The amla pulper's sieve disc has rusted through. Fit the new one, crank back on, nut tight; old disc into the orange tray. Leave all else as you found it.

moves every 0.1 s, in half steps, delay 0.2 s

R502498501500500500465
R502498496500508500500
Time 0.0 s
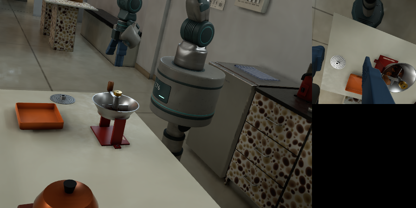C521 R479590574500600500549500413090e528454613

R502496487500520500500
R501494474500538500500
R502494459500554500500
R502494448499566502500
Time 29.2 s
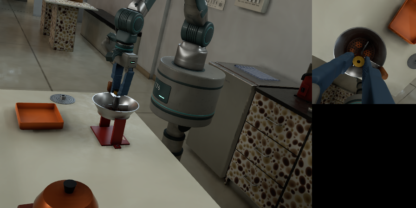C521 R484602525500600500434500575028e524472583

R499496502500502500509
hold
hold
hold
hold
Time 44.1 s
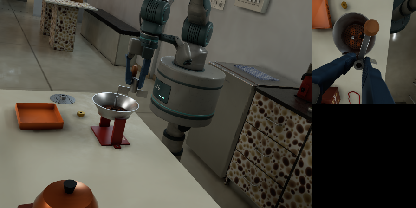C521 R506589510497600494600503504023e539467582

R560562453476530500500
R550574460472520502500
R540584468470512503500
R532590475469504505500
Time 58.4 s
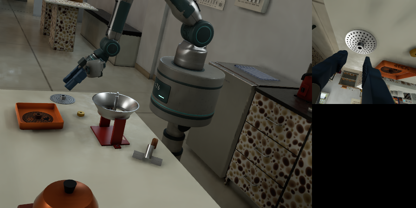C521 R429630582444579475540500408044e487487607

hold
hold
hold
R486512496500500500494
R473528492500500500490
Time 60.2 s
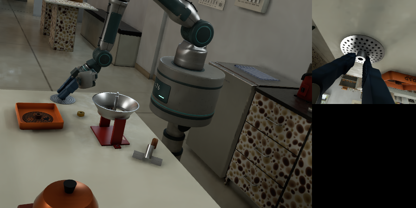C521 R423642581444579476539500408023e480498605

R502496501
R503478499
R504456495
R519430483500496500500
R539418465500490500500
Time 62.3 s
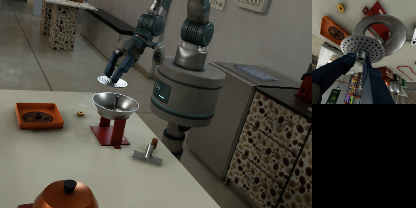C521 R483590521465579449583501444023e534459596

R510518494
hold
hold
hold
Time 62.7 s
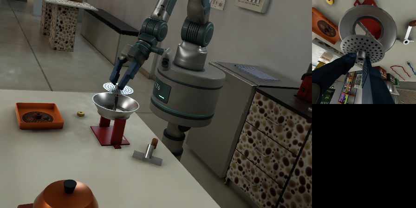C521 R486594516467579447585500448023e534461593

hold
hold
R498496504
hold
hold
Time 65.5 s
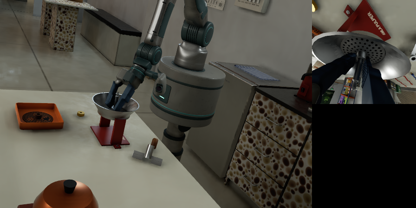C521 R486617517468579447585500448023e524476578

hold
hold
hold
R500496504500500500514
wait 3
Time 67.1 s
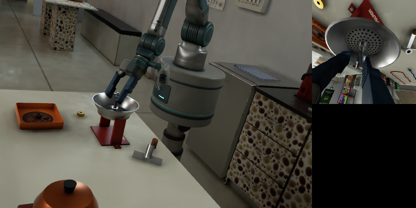C521 R488602518468579447585500448037e531466588

R545452499504492497500
R571486476506484496500
R592508460508478497500
R605530452510476498500
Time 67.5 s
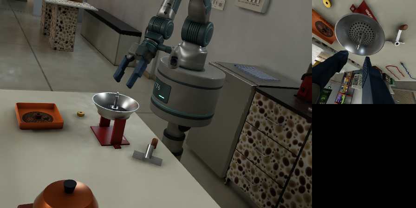C521 R497591517472580447589500454043e539458596

R606546455511474496500
R599566459511476496500
R588580464511480496500
R569592466508484497500
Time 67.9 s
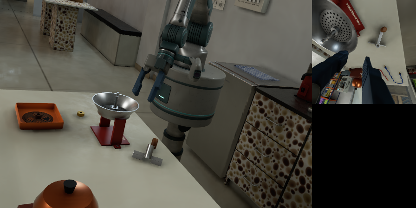C521 R518601507483585450595502470043e544464585

R551592471506488496500
R529574476504492497500
R513548482
R503524493500498500500
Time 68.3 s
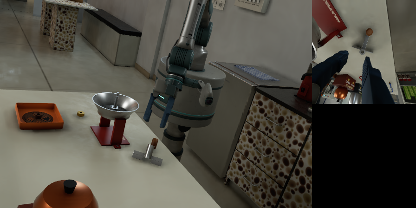C521 R529620500489588454598501479043e546476569

hold
hold
hold
R498516490499504497496
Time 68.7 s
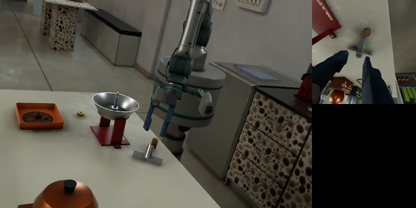C521 R530623499489588454598501480043e546479566

R494536480499506497492
R491552472499506497500
R490554471498504499497
R488546479498502499500
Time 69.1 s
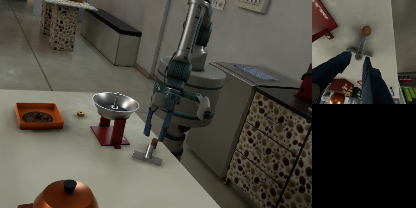C521 R528630495489588454597500476035e545486561

R489530486
R494512495
hold
R501498503
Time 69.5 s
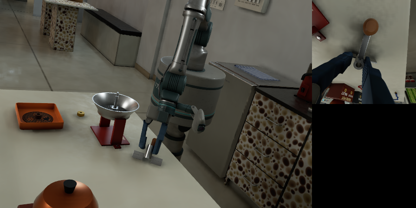C521 R526638491489588454597499475032e543493557

hold
R501498503500500500469
hold
hold
hold
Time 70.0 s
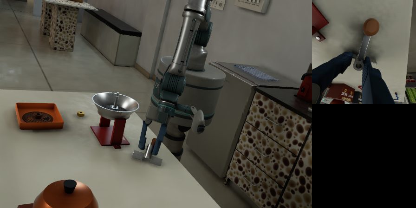C521 R526638491489588454597499475027e543493557

R501492503
R501472503
R499448502502502501500
R494420508510502498500
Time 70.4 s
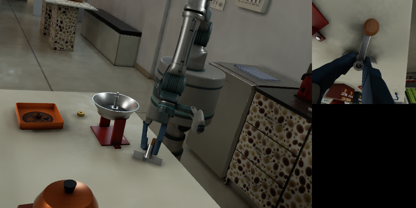C521 R526636491489588454597499476023e543492557

R490400515518502495500
R481390522525502494500
R476392526529502494500
R467398533531496495500
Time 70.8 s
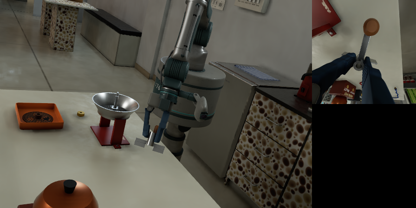C521 R525620493490592461597499474023e544478568

R459404540530488497500
R448414549529478498500
R439428555526468501500
R432446559521460501500
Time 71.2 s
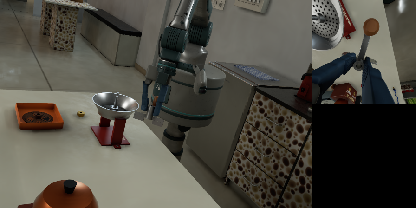C521 R516598501495599484598502482023e541469578

R429458561517454501500
R425470564514448502500
R426476562511448501500
R433486557509454500500
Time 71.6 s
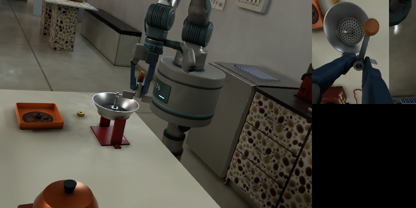C521 R503589512498600494599503510023e536466585

R444498549509462500500
R465516532506474501500
R481528517504486502500
R494520508
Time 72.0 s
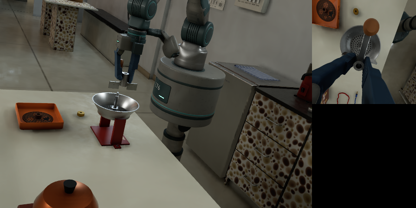C521 R490588523500600499591500541023e530466588

R500504504500500500500
hold
hold
R500506504
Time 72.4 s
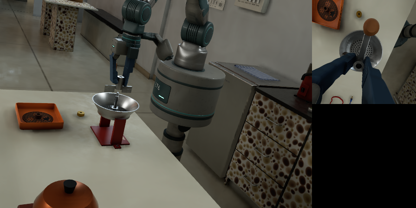C521 R489592524500600500590500544023e529467587

R500514504
R500518504
R499518502
R500520504
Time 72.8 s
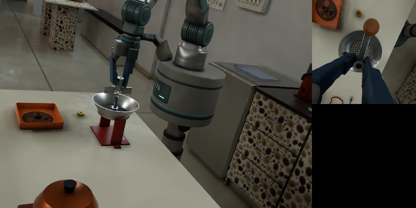C521 R489595524500600500590500544023e528468585

R500524504
R501532503
R501540503
R500542504
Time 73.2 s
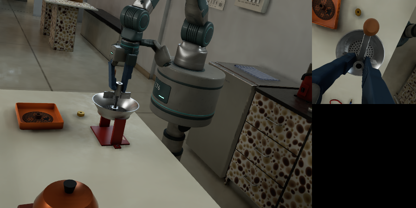C521 R489600524500600500590500544024e526471583

R500536504
R501526507
R501520507500500500500
hold
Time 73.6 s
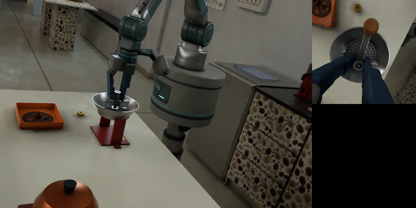C521 R489608524500600500590500544023e524475579

hold
hold
R500498504
R500500504500500500515
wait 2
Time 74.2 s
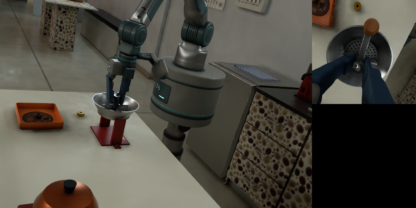C521 R489610524500600500589500545023e524476579

hold
hold
hold
hold
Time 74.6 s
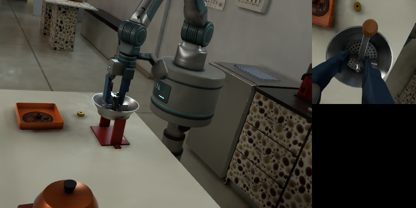C521 R489611524500600500590500545039e524476579

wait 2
R505490504
R506478505
R506450505
R501426503
R494416508500498500500
R482420518500496500510
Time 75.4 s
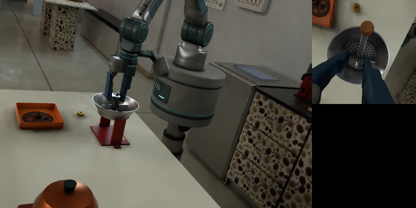C521 R489604524500600500590500545039e527471583

R462438537501492498500
R442460557501488498500
R426484571500484500500
R422502576500480500500
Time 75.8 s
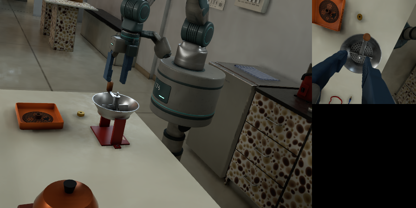C521 R484589529500600500587500549049e526465592

R428528572502474501500
R436554565501472503500
R447578552501470503500
R457592544501470503500
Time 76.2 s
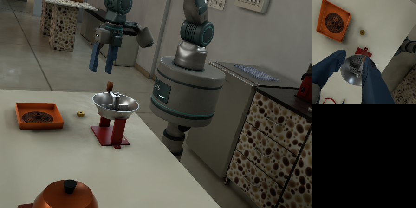C521 R468593544501600500578500562049e517467596

R466604535501470503500
R472606531501472503500
R476606526500474500500
R482600520500480500500
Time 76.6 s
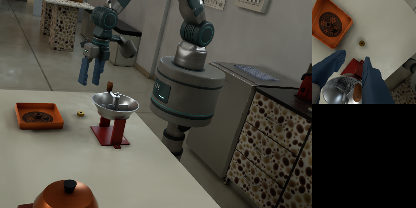C521 R459613553500600500562500578049e505478592

R490578513499488502500
R497552507
R501524503501498503500
hold
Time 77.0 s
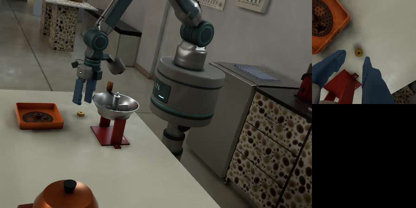C521 R455633556501600500552500585049e497489589

hold
hold
hold
hold
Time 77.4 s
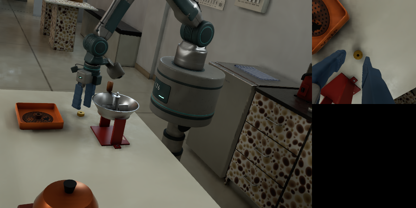C521 R456635556500600500552500586049e496490588

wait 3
R499518502498502499494
R497538501498504499489
R496546500
R495536497
R498520499
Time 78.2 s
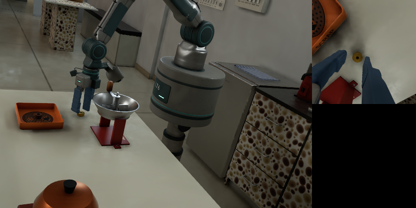C521 R455641556501600500553500585038e494495586

hold
hold
R502496501
hold
